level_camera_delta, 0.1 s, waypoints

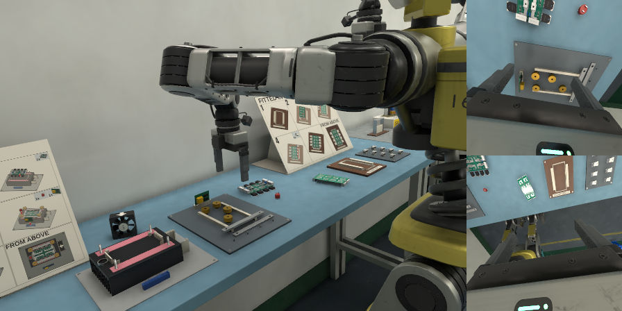R 393 66 1056, 0 100 0, 75 0 66, 110. L -29 322 926, 0 100 -1, 59 0 -80, 110. Base. Camera 428, -2 28 96, 100 7 0

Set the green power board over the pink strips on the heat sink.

R500500500500500500500 L543504573500502500500 B500500500
